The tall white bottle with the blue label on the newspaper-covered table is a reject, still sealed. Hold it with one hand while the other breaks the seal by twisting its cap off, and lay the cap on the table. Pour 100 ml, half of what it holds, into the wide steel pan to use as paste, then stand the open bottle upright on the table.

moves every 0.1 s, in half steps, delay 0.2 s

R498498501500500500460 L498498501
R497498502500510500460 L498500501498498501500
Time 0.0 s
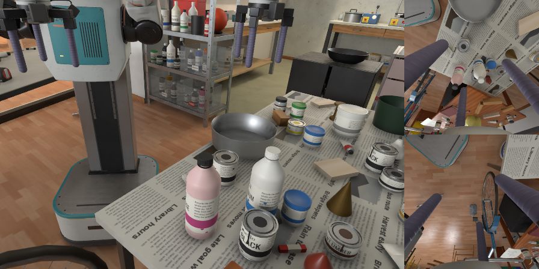C529 R405546413500600500599500511116e308473426 L538539422500600500599500511116e451449462

R497500502500528500460 L499504498498496504500
R498498501500550500500 L499510496496490508500
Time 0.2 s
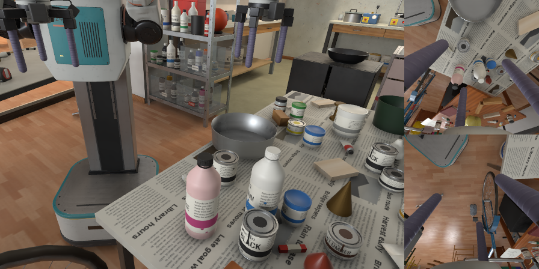C529 R405546413500600500600500510116e308473426 L538539422500600500599500511116e451449462

R500498503500568500460 L501516492495484514500
R500498503500578500474 L503522485494480518500
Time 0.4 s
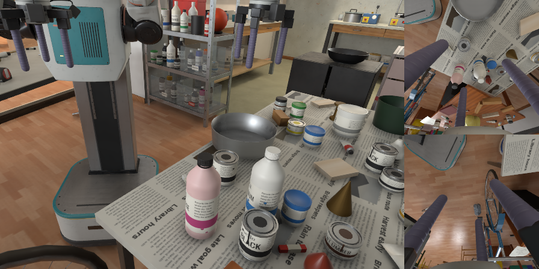C529 R405546413500600500600500496080e308473426 L538540422498600499599502513116e452449462

R498498501500582500500 L504526482492478522500
R498498501500582500500 L504528482490476523500
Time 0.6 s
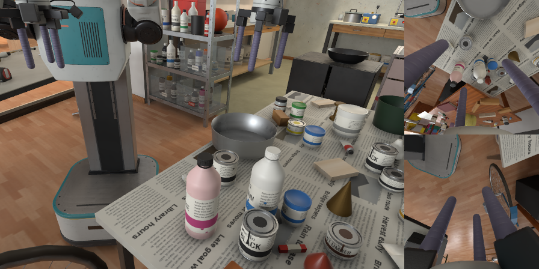C529 R405546413500600501595500468050e308473426 L538542420492600497598508520116e456449462

R498498501500582500500 L504526482490474523500
R498498501500582500500 L502526480490474523500e557516499
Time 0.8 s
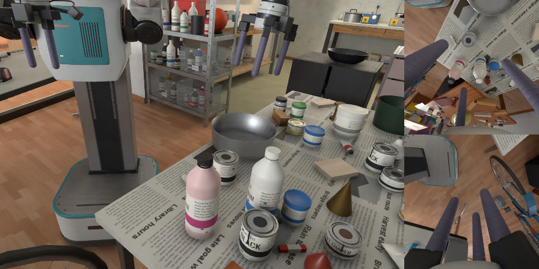C529 R405546413500600501585500447050e308472427 L539545419486599494595515526116e463450462

R497500502500582500500 L502526480492476522500
R497500502500582500500 L502526480492476522500
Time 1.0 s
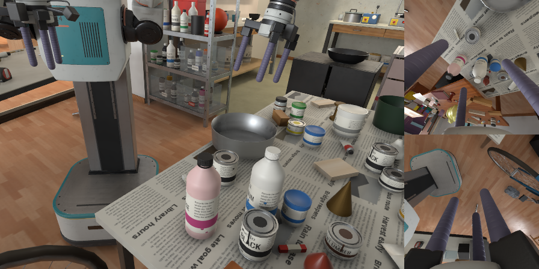C529 R405546413500600501557501418050e308472427 L540549416476596487589527537116e470451462

R497498502498582501500 L504526479490474523500
R497498502498582501500 L505526481490474523500
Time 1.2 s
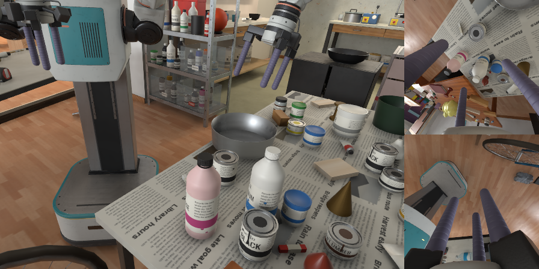C529 R405546413500600501529501404050e308472428 L540552413469593482582536544116e476453462

R500498503500582500500 L506526482490474523500
R498498501500582500500e505490506 L505524481490474523500
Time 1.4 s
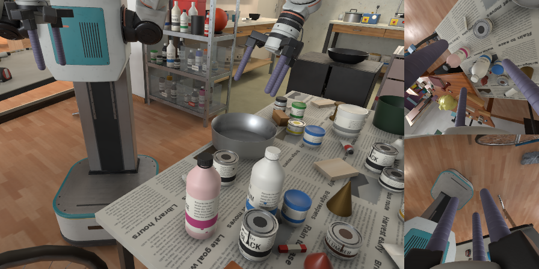C529 R405546413500600500498500400050e308471428 L541556411463590475574544551116e482454463

R497498500500582500500 L506524478492476522500
R497498502500582500500 L507524479490476520500
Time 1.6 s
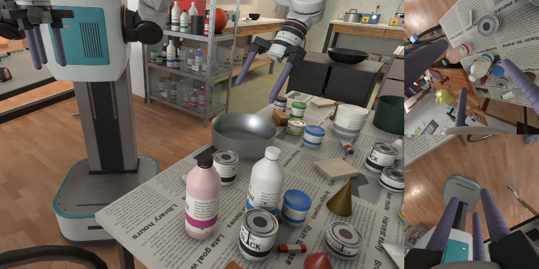C529 R405546413500600500467500406050e308470428 L542559409458585468564553556116e489456465

R497498502500582500500 L507524479489474521500e546526507
R497498502500582500500 L505524481490474523500
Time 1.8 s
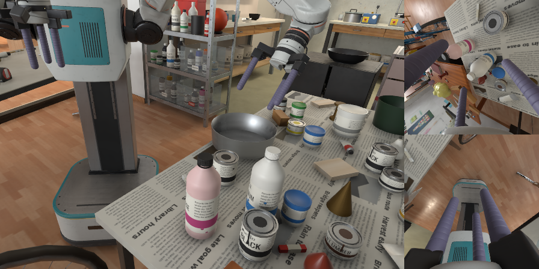C529 R405546413500600501439500420050e309469430 L543562406454580462554559560116e494458466

R498500501500582500500 L507524479492474522500
R498500501500582500500 L507524479492474522500
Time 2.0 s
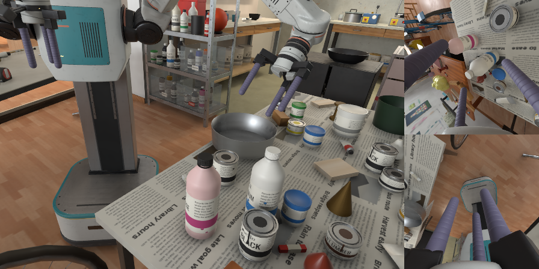C529 R405546413500600501418500443050e309468430 L543565403451574454542566562116e499461468

R498498501500582500500 L508524481490474523500
R497498502498582501500 L510524480490474523500
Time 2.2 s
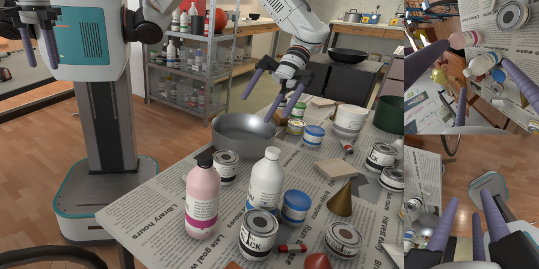C529 R405546413500600501407500464050e309467431 L544567402450570449533570563116e504464469

R498498504498582501500 L510524480490476523500
R498498501500582500500 L510526480492476522500e537534509
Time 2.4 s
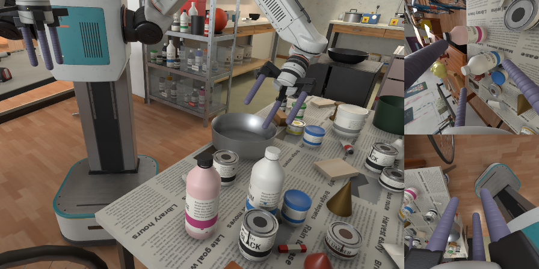C529 R405546413500600501400500503050e309466432 L546571399450562440517575564116e509467471

R497498500499582498500 L510526480492474522500e533534507
R497498502499572498500 L504532476492474522500
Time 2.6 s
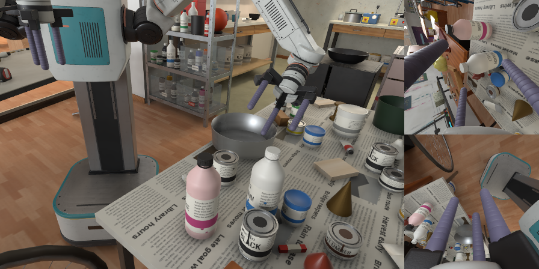C529 R405546413500600500406500534050e310465433 L547574396450555433504578562116e514470473

R497498502500554500500e509490508 L499546476490476520500
R498498501500532500500 L496554475491480517500
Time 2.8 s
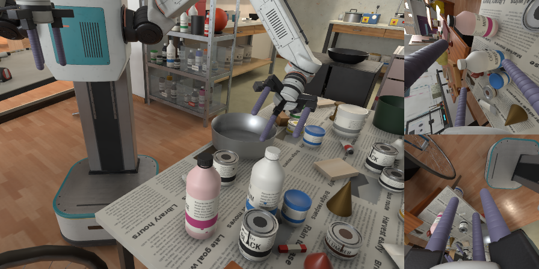C529 R405546413500600500420500560050e310464434 L548577393453549427491580559116e518474474

R498498501500512500500 L493556475494482515500
L494548479496486511500
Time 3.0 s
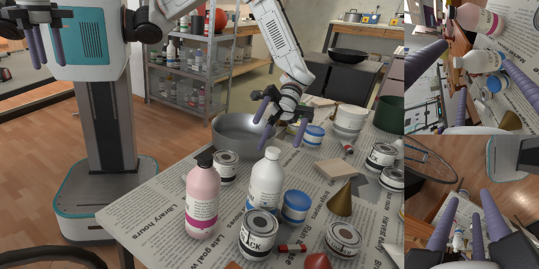C529 R405546413500600500432500574050e310463435 L548583390455543421480581555116e522479475

L493532488498490507500e514532489
L495514494e504516489
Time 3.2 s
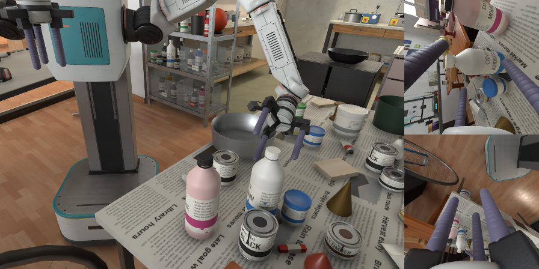C529 R405546413500600500434500575050e311462435 L547590387458539418472581552116e526485476

L496502498
hold
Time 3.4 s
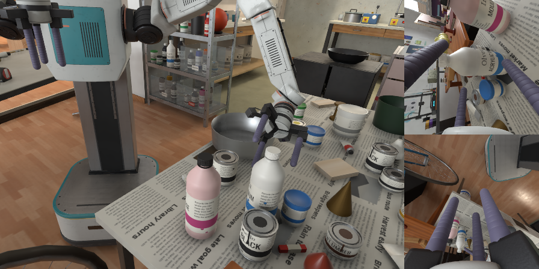C529 R405546413500600500434500575050e311462435 L547593386460537416469580551116e528488475

R500498503
hold
hold
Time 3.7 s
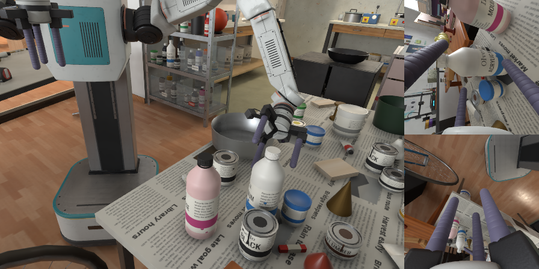C529 R405546413500600500434500575050e311462435 L547593386460537416469580551116e528489475

hold
R495498504 L495496504
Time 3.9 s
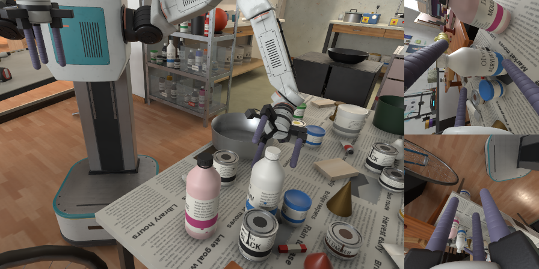C529 R405546413500600500434500575050e311462435 L547593386460538416469580551116e528489475

hold
hold
L498496501
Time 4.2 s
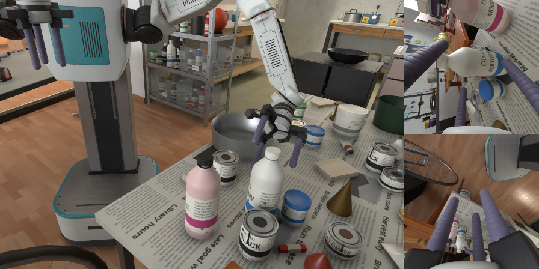C529 R405546413500600500434500575050e311462435 L547593386460538416469580551116e528488475

hold
L497498500
L495502494
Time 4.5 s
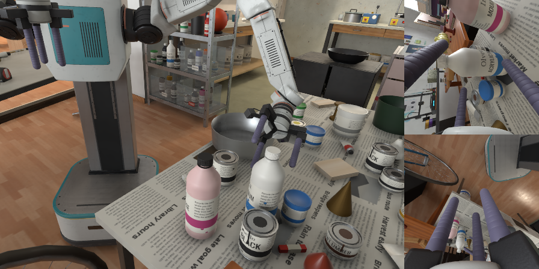C529 R405546414500600500434500575050e310462435 L547593386460538416469580551116e528488475

L493510488
L488522479
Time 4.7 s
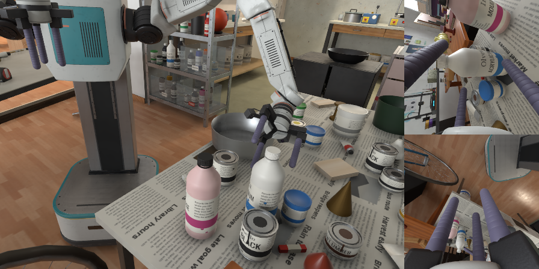C529 R405546414500600500434500575050e310462435 L546593386460538416469580551116e528488475

L484530469
L480538462
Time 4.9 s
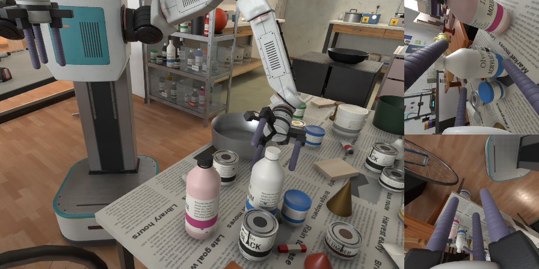C529 R405546414500600500434500575050e310462435 L546595384460538416469580551116e528490474

L479538460e500542464
L481536466e498538468
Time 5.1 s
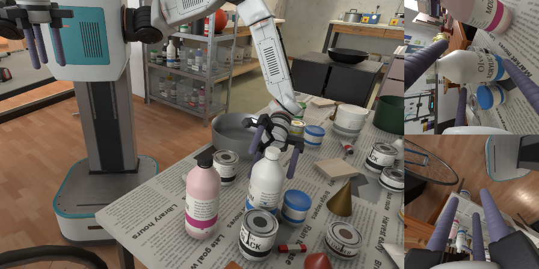C529 R405546414500600500434500575050e310462435 L544599380460537416469580551116e529493472

L485532471e499538473
L486528475e498534474
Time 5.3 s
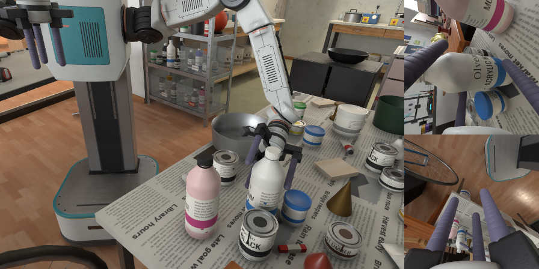C529 R405546414500600500434500575050e310462435 L542604375460537417469580551116e529497468

L486524478e496530475
L490520480
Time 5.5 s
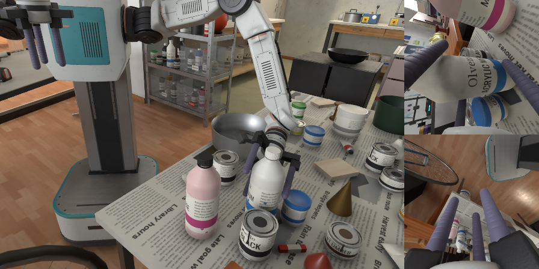C529 R405546414500600500434500575050e310462435 L540608372460537417469580551116e529501466

L491516485
L491510489
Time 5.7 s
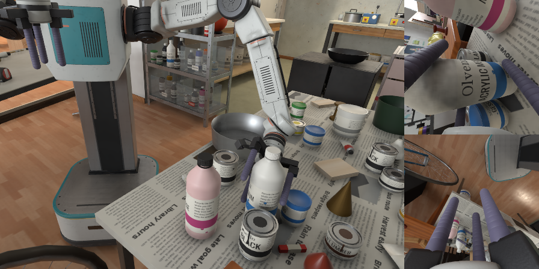C529 R405546414500600500434500575050e310462435 L539611370460537416469580551116e528504463

L494506495
hold
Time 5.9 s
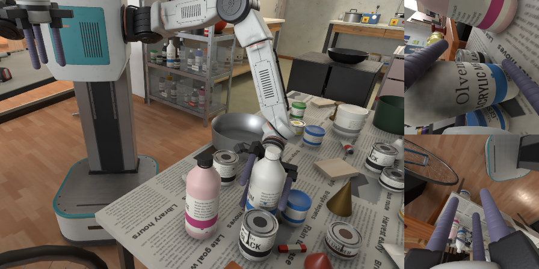C529 R405546414500600500434500575050e310462435 L538613368460537416469580551116e528506462

hold
L498496501500500500460
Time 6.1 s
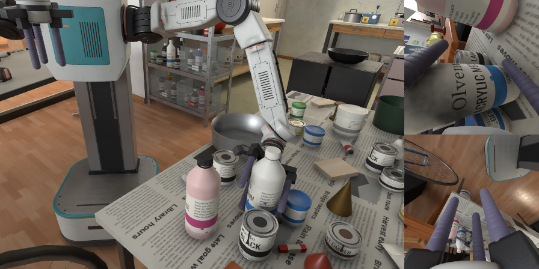C529 R405546414500600500434500575050e310462435 L538614367460538416469580551116e528507461

L498496501500500500460
L498496501500500500460
L498496501500500500460
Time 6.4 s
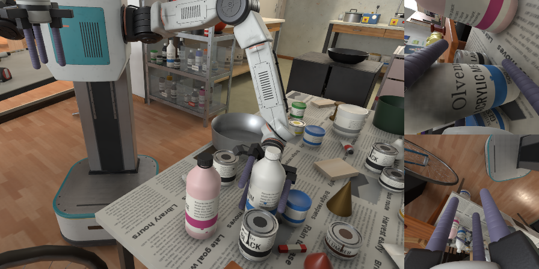C529 R405546414500600500434500575050e310462435 L538614367460538416469580551116e528507461

L498498501500500500490
L498498501500500500490
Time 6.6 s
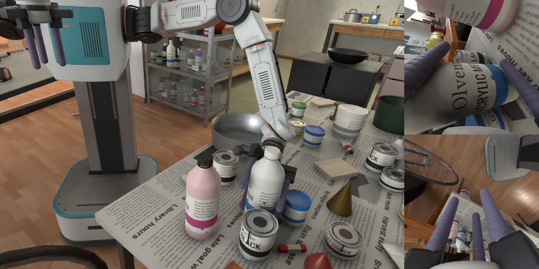C529 R405546414500600500434500575050e310462435 L538614367460537416469580551108e528507461

L498498501500500500490
hold
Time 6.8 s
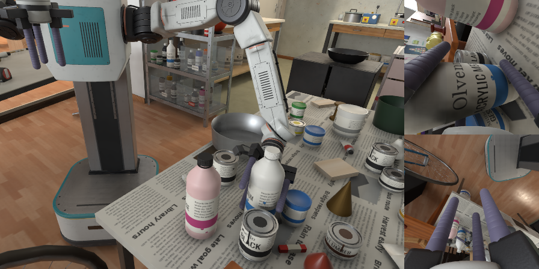C529 R405546414500600500434500575050e310462435 L538614367460537416469580551107e528507461

hold
hold
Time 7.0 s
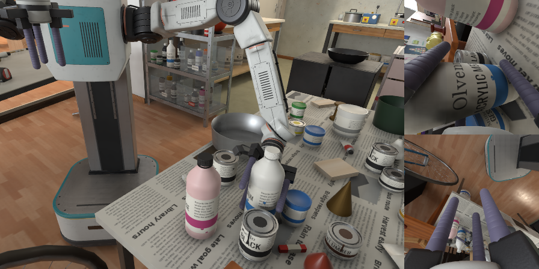C529 R405546414500600500434500575050e310462435 L538614367460538416469580551107e528507461

hold
R504498499500504500500 L498484501
R514498499500506500500 L498470501
R527500499500508500500 L496444501e492462506
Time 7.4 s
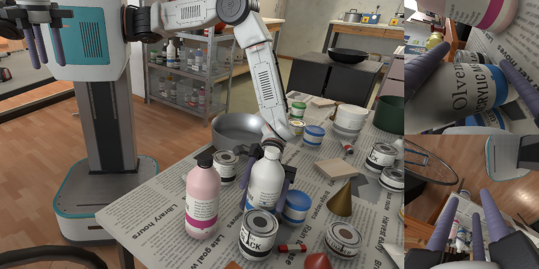C529 R405546413500600500434500575050e310462435 L538614367460538417469580551107e528507461

R539500498499512498500 L489424506e487444510
R551500493499518498500 L474418515499502498500e484436515
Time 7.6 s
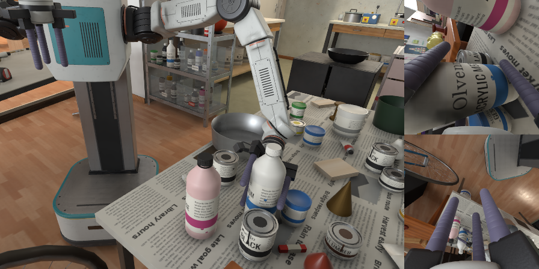C529 R406546413500600500436500577050e312462435 L538611367460538416469580551107e528505462

R558502493500520500500 L456426524499506498500e482436519
R561502493500520500500 L435446538500508500500e482444519
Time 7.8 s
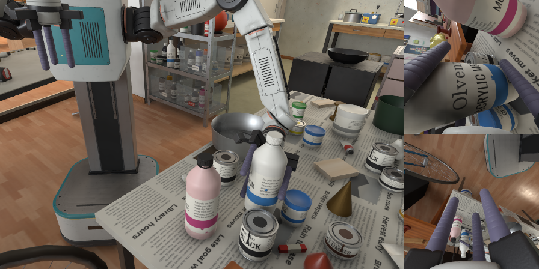C529 R411546412500600500439500580050e317462434 L537604368460538416469580551107e526498463

R561502490499520498500 L417462547498510501500e481448518
R559502492499520498500 L405472554497510500500e482456516
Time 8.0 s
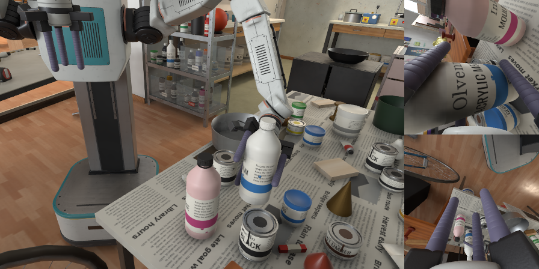C529 R419547411499600500447499585050e324462433 L531595371458538417470580552107e524490466

R559504492499520498500 L401476555499512498500e481458515
R559508492499520498500 L401478555500512500500e480464513
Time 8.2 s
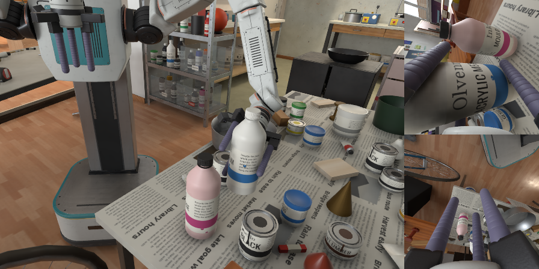C529 R425547410499600500453499588050e331462432 L524593375456538418471580552107e522484469

R558512493499520498500 L401484555500512500500e481470508
R558516493499520498500 L398494549500516500500e483480498
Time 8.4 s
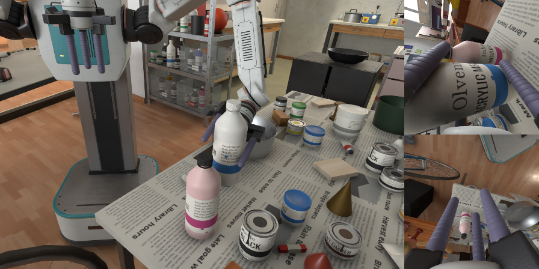C529 R432547409499600500460499591050e338463431 L514590381454537420473580553107e520478471

R558518493499518498500 L398508544500518500500e490496487
R557520491499518498500 L397524537500522500500e495514474
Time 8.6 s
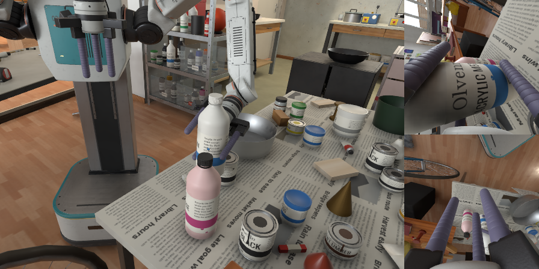C529 R438549408499600500467499594050e345465431 L503589387451537422475580554107e517474472

R557520491499520498500 L398536531500524500500e498528461
R558522493500520497500 L398542529500526500500e496536452
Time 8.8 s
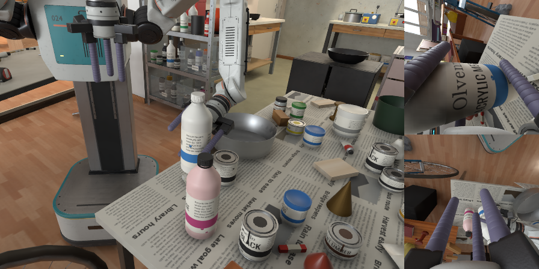C529 R447552407499600500475500597050e352467430 L490591393444537426480580556107e516473472

R556520494499520498500 L398544529500526500500e493540449
R549518495499518498500 L407540527499524498500e492538451
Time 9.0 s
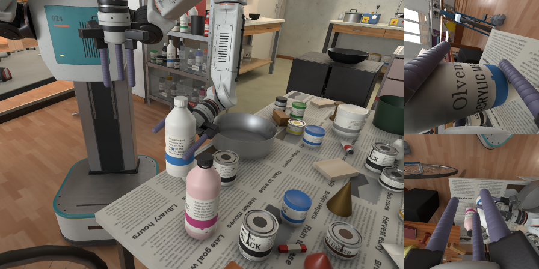C529 R452554406499600500481500598050e359469430 L481594395439537430483580557107e516476468

R542514495499514498500 L420532524499520498500e490534455
R528508496499510498500 L442522517502514499500
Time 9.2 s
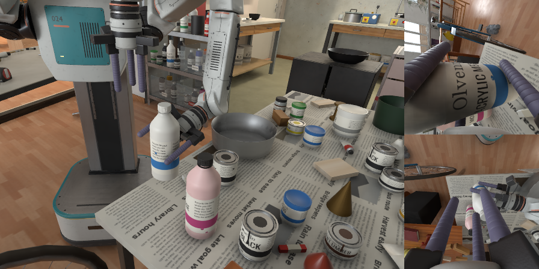C529 R460557405499600500491499600050e365473431 L468601399431537438490580559107e515480462

R517506499499506498500 L463514511502510499500
L482506506
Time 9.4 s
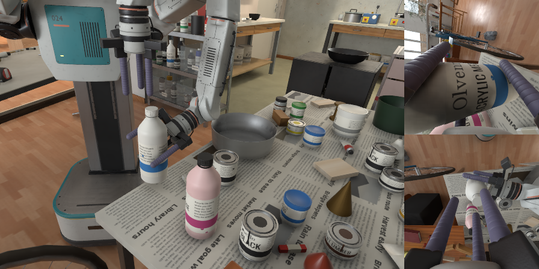C529 R463558404499600500495499600050e370475431 L461604400428537442494581559107e514484458

hold
hold
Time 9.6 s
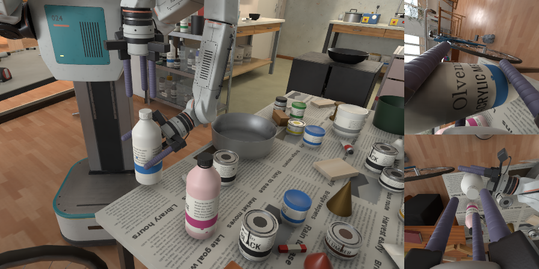C529 R466559404499600500498500600050e373476431 L457606402425537445496580560107e513486455

hold
L498496501
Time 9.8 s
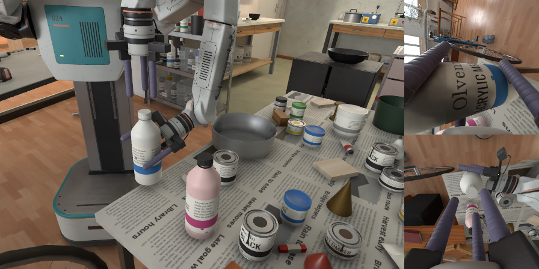C529 R466559404500600500498500600050e373477431 L456606402425537445496580560107e513486455

hold
R498502501
R498508501500502500500
R497518502500504500500
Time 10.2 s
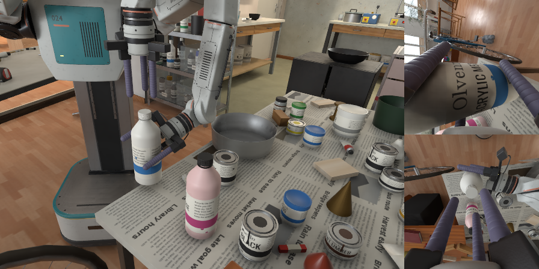C529 R466559404500600500498500600050e373477431 L456606402425537445496580560107e513486455

R497526502500506500500
R497532502499506498500
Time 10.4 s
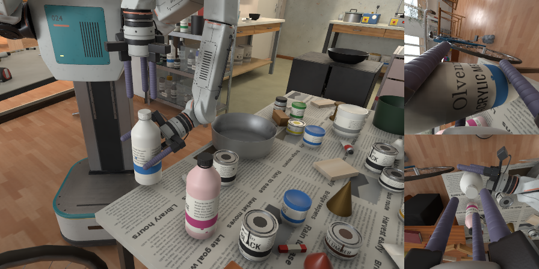C529 R466560404500600500498500600050e373477431 L456606402425537445496580560107e513486455

R497534502499504498500
R497530502500504500500
